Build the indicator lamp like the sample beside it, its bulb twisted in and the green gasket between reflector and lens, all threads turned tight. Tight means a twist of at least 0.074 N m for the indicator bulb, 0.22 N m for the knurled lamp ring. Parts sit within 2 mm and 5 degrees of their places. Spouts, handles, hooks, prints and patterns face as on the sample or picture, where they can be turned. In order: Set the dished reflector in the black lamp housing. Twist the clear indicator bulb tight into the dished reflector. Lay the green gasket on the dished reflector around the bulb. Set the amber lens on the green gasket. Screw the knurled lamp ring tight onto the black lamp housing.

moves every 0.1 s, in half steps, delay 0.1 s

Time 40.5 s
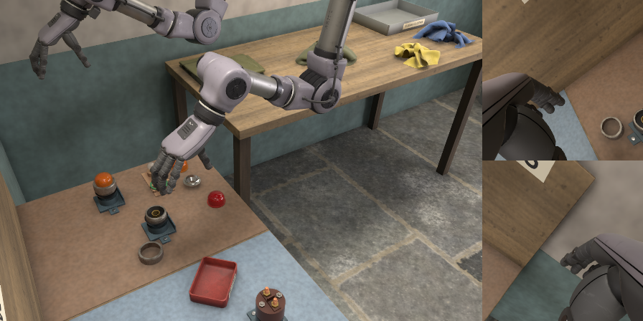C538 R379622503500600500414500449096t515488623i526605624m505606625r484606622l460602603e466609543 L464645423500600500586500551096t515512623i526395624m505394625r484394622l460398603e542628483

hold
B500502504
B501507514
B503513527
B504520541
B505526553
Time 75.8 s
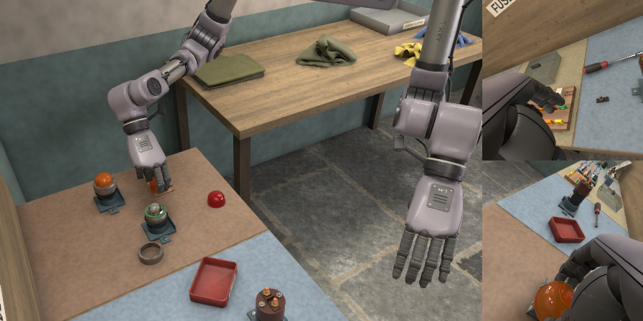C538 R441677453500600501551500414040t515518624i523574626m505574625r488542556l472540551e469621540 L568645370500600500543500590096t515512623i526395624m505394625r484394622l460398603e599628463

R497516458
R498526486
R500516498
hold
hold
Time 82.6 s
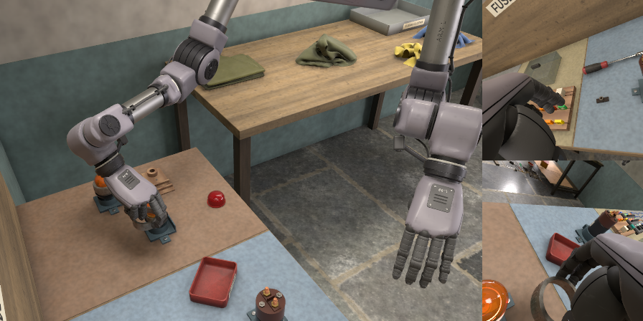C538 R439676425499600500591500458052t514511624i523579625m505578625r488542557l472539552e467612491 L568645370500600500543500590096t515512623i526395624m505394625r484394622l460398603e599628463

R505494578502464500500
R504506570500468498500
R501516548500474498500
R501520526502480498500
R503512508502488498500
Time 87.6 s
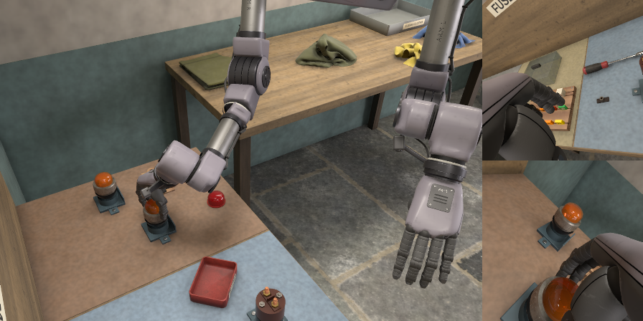C538 R440689442499600499439500579052t515511624i523578626m505578625r488543555l472540550e498620490 L568645370500600500543500590096t515512623i526395624m505394625r484394622l460398603e599628463

R500498502500604498500
R500498502500586498500
R500498500500568498500
R500498500500538498500
hold
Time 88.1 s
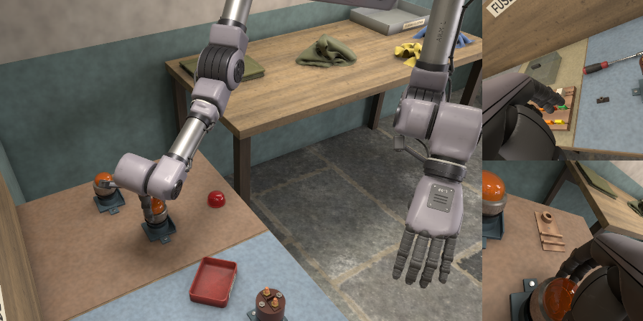C538 R440689443499600500519500598052t514510624i523578626m505578625r488543555l472540550e482608474 L568645370500600500543500590096t515512623i526395624m505394625r484394622l460398603e599628463

R500498500498502500500
hold
hold
R500500500500500500500t503525496
hold
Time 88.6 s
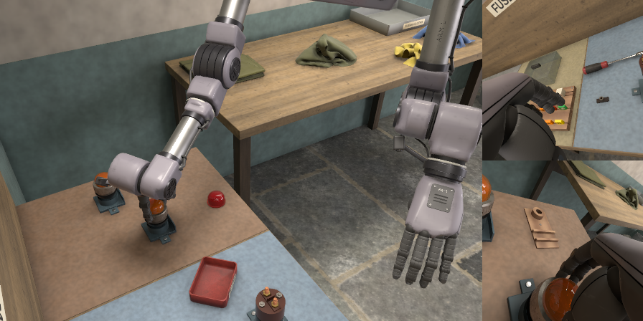C538 R440688443499600500525500597052t514510624i523578626m505577625r488543555l472540550e481607474 L568645370500600500543500590096t515512623i526395624m505394625r484394622l460398603e599628463

hold
hold
Rt503522497i499490498m500490497
R498500500498498498500t501509499i500496499m500496499
Rt499500500i500501500m500501500
R498498500t499500500
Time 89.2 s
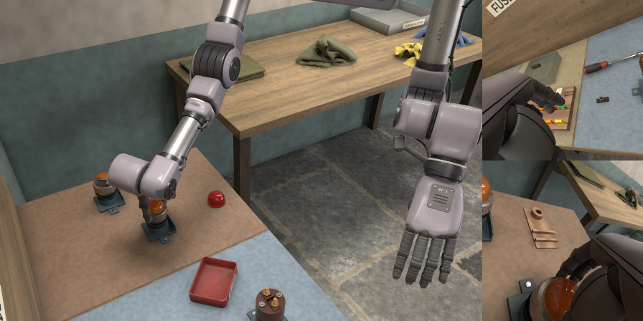C538 R440689443499600500525500597053t515510624i523578625m505577625r488543555l472540550e481607474 L568645370500600500543500590096t515512623i526395624m505394625r484394622l460398603e599628463

Rt499500500i500501500m500501500
R500500500500494500500t501500500i500501500m500501500
R500500500500476500500t500499500i500502500m500502500
R500500500500452500500t500495500i501507500m500507500r500499502l500499502
R500502500500428500500t500496500m500508500r500498506l501498505
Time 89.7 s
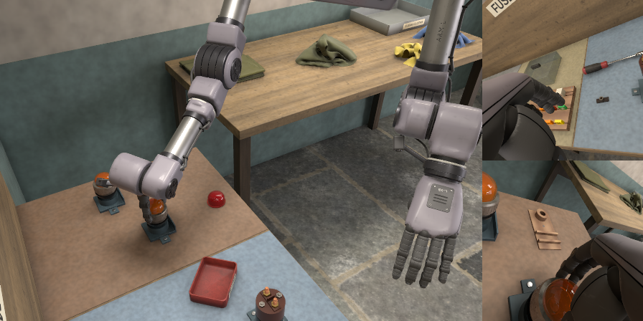C538 R440688443500600500517500599058t515507624i524580625m505580626r488543555l472540550e482608475 L568645370500600500543500590096t515512623i526395624m505394625r484394622l460398603e599627463

R500502500498408500500t500499500m500505500r500497506l501498506
R500502500498400500500t501502500i500501500r500498507l500498505
R498502500500400502500t500503500r500499505l500499504
R498500498500398502500
R500500498498398500500r500500502l500500502
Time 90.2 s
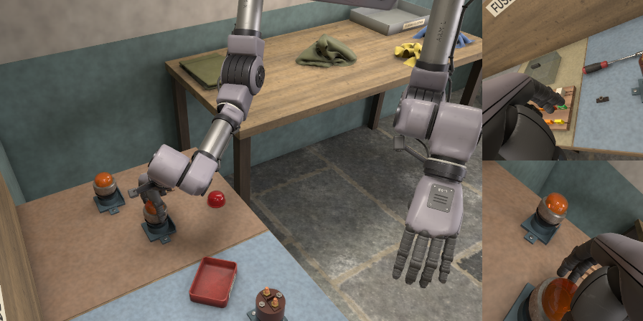C538 R440689443501600500440501580066t515506624i524586625m505587626r489540564l473537557e497620489 L568645370500600500543500590096t515512623i526395624m505394625r484394622l460398603e599628463

R500500500498398500500t500501500
R500500498498398502500
R500500498498398502500
R500500498498396500500
R500500498498398500500
